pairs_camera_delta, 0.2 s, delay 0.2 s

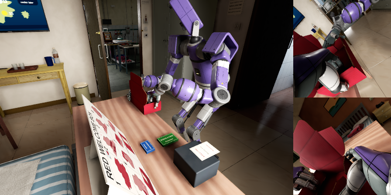R -57 -15 1081, 46 56 -69, -89 22 -41, 96, tips 14 -30 112, 21 121 115, 5 119 117, -13 120 114. L 42 51 944, -10 90 42, 52 41 -75, 31, tips 15 -25 124, 23 -72 125, 6 -69 124, -10 -41 62. Base. Camera 1254, -2 -90 -43

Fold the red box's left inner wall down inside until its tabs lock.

R: position x=+0 y=+0 z=+0 rotation rx=+0.0 ry=+0.1 rz=+0.0 thumb thumb_x=+1 thumb_y=+5 thumb_z=+3 index index_x=+0 index_y=-1 index_z=+0 middle middle_x=+0 middle_y=+0 middle_z=+0 ring ring_x=+0 ring_y=+1 ring_z=+0 | L: position x=+2 y=+6 z=-2 rotation rx=+0.0 ry=+0.4 rz=+0.2 grip=-22 thumb thumb_x=+0 thumb_y=-15 thumb_z=-3 index index_x=+0 index_y=+7 index_z=-2 middle middle_x=+0 middle_y=+9 middle_z=-2 ring ring_x=+0 ring_y=+0 ring_z=+0 | base forward=+0 left=+0 turn_left=+0.0
